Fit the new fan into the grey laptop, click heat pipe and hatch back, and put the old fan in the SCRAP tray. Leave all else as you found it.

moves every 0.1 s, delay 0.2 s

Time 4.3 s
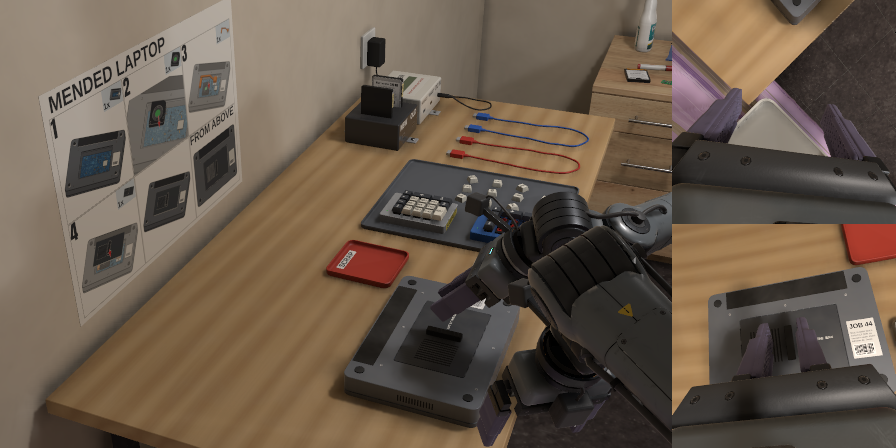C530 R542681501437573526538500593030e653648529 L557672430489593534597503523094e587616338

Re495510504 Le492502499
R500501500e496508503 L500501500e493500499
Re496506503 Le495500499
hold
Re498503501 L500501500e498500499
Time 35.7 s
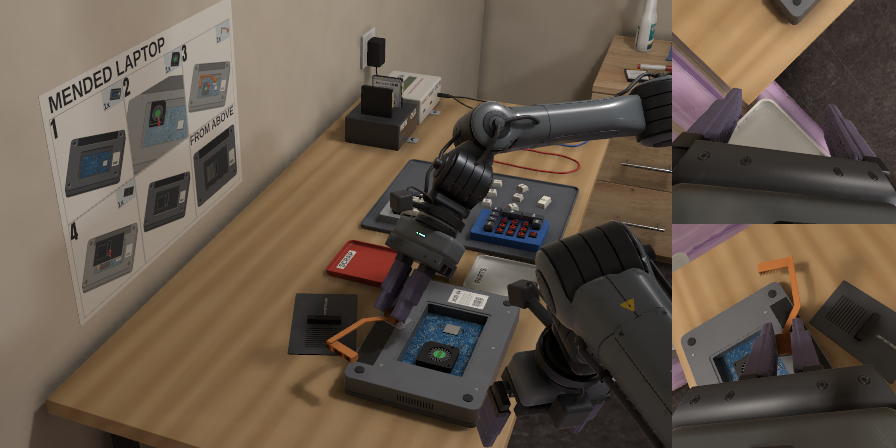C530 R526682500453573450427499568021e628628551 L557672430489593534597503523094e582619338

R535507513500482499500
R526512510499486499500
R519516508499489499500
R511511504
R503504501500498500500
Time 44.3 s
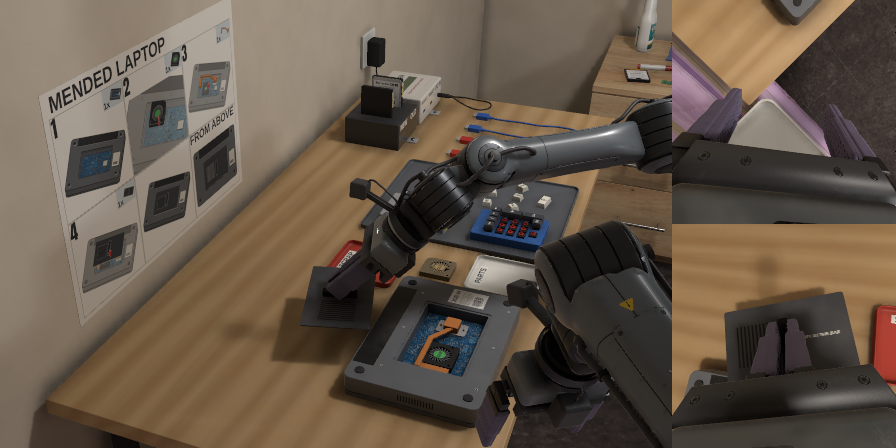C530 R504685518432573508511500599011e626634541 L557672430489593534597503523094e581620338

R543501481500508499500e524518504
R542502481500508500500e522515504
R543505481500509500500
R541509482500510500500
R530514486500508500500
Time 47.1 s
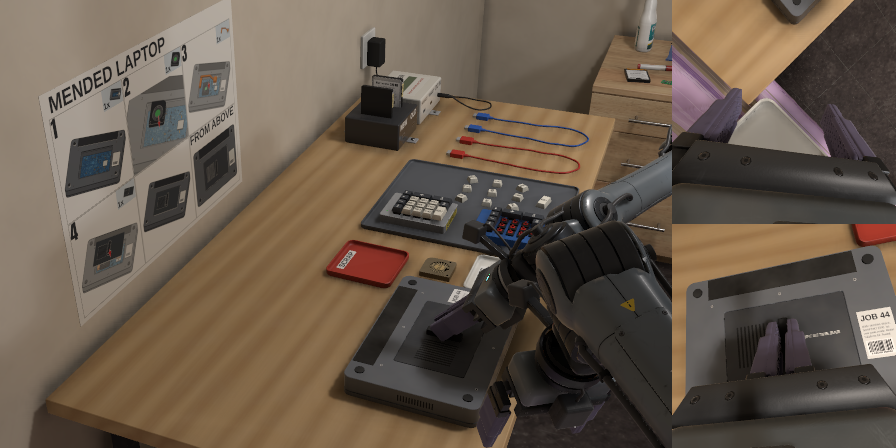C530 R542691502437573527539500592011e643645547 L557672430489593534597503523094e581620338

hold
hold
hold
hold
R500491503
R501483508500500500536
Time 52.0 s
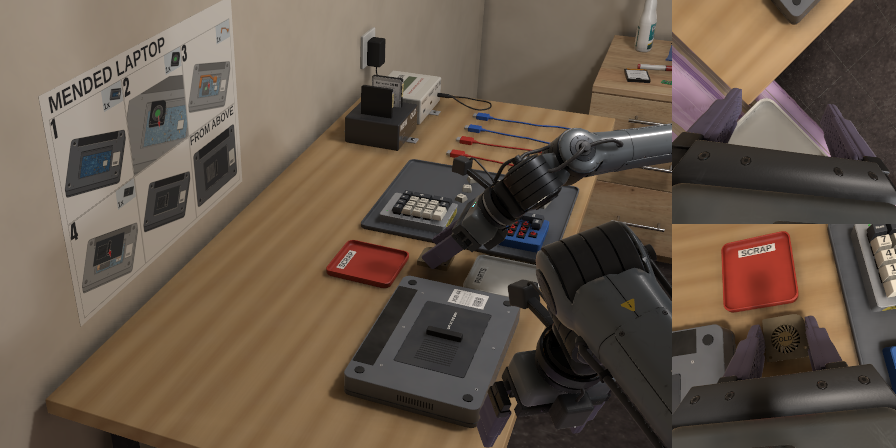C530 R544692558437573527539500592049e664642564 L558672430489593534597503523094e581619338

R458501503
R461506504
R472511503
R484514501
R494511500
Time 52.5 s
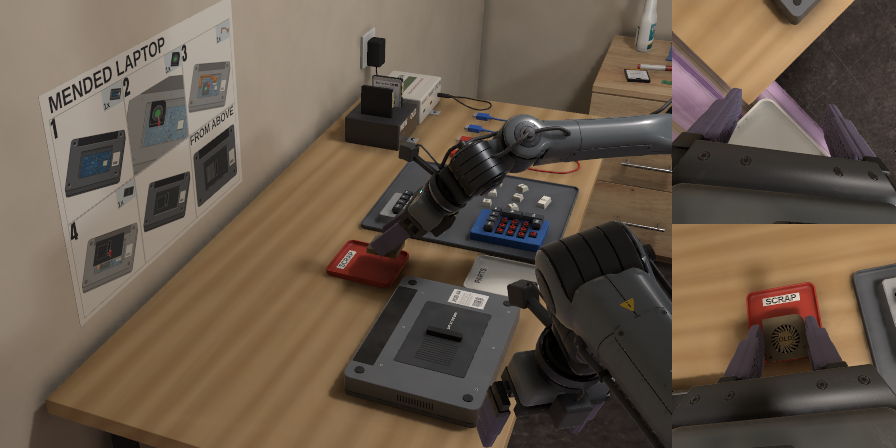C530 R522689559438574527539500592049e644638557 L557672430489593534597503523094e581619338

hold
hold
hold
R502505503500501500500
R503511504
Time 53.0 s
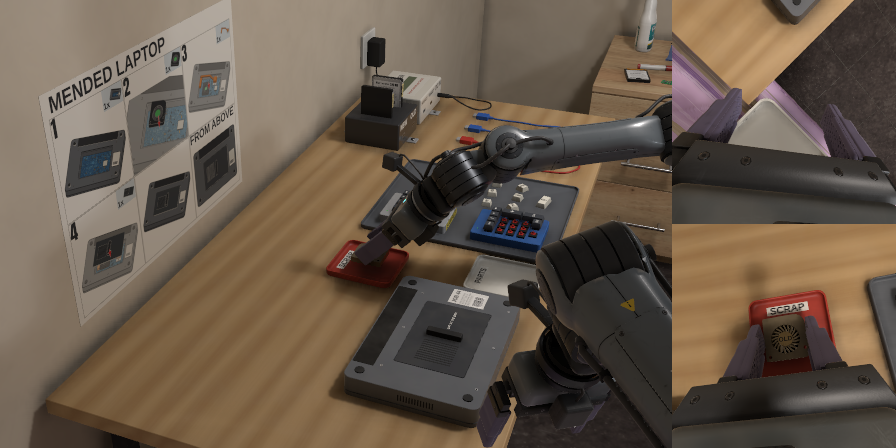C530 R518693560438573527539500592049e640637554 L557672430489593534597503523094e581619338

R502512503
R500510501500500500517
R500506500
hold
hold
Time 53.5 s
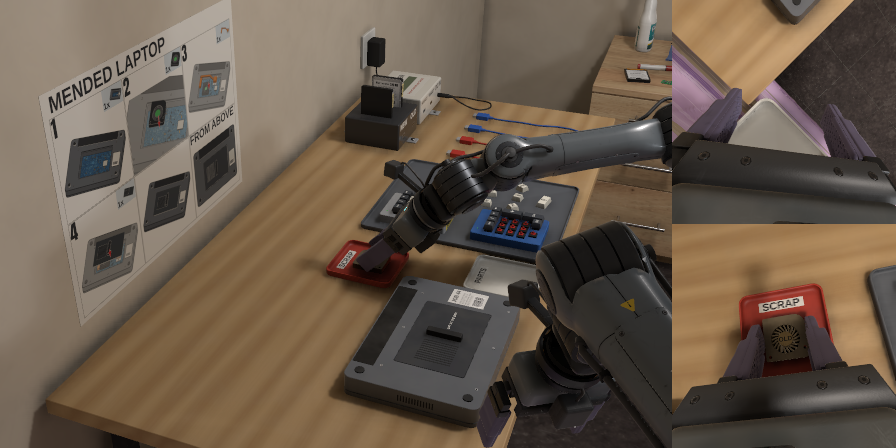C530 R519698561438573527540500592049e640638553 L557672430489593534597503523094e581619338

hold
hold
hold
hold
R500490500
R500480500500500500528e502500502
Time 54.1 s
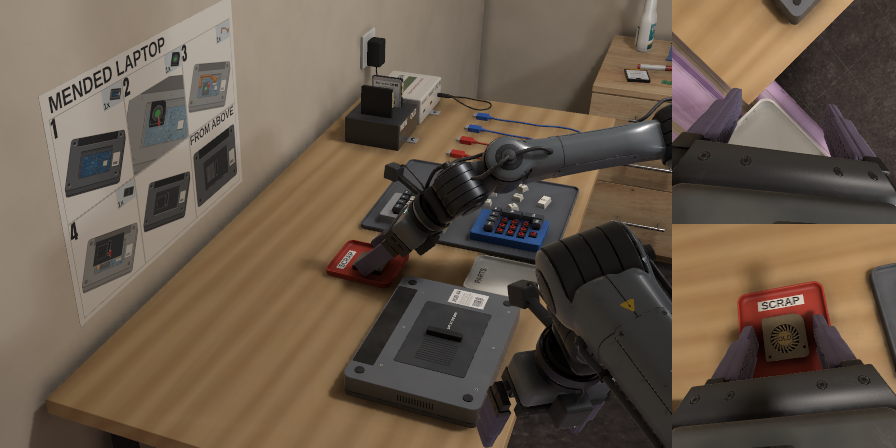C530 R519698561438573527540500592066e640638553 L557672430489593534597503523094e581619338

R502469498
R506464493
R512463488
R518465484
R521468481
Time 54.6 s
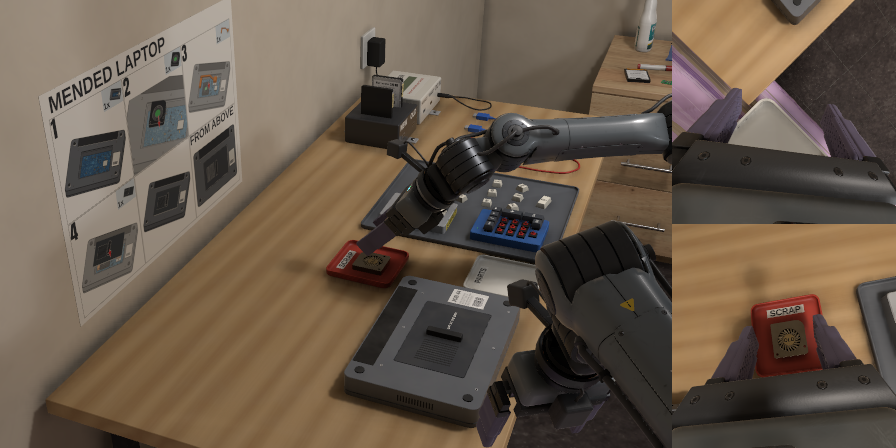C530 R520685559438573527540500592066e642638556 L557672430489593534597503523094e582619338

R521472480
R518478483
R513484487e502511489
R506492493
R502499497
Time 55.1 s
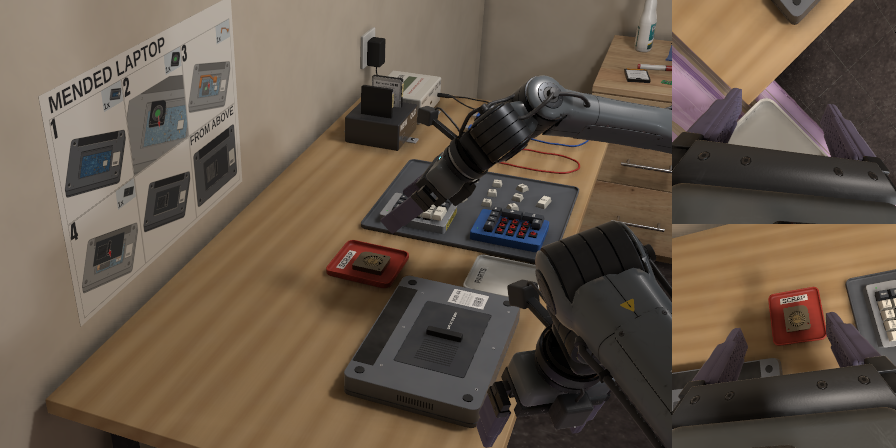C530 R531669550437573527540500592094e648641556 L557672430489593534597503523094e582619338

hold
hold
R500500500
hold
hold
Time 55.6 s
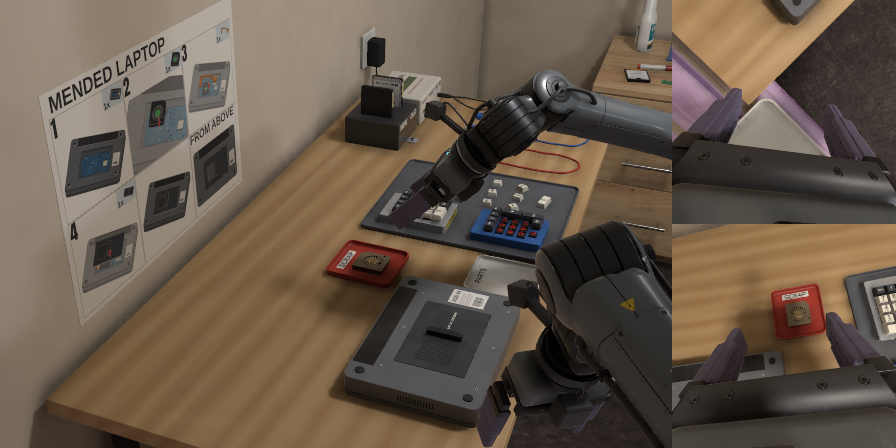C530 R532667548438573527540500592094e648643554 L557672430489593534597503523094e581619338

hold
hold
hold
hold
hold
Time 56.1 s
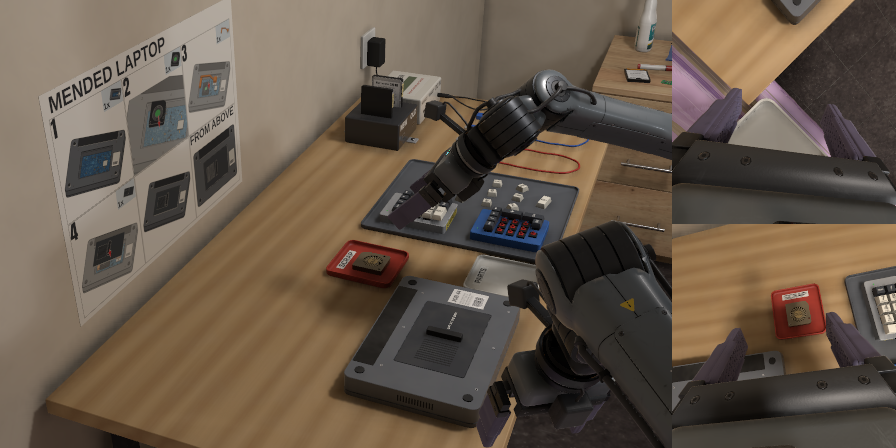C530 R532667548438573527540500592094e648643554 L557672430489593534597503523094e581619338

hold
hold
hold
hold
hold
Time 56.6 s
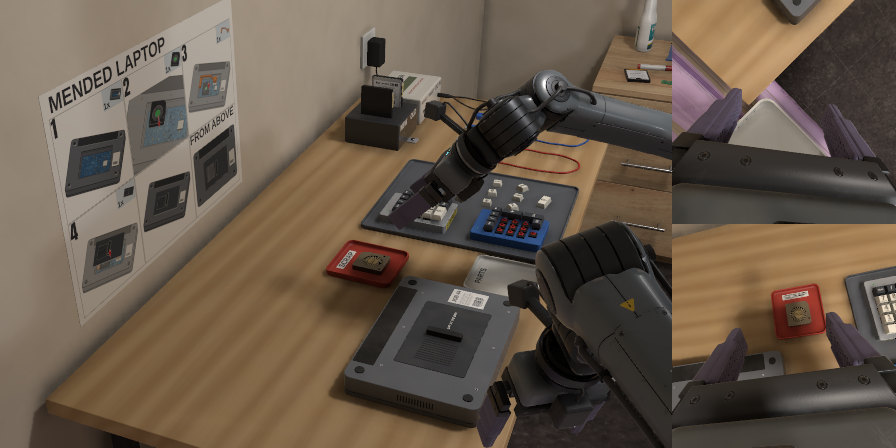C530 R532667548438573527540500592094e648643554 L557672430489593534597503523094e581619338

done
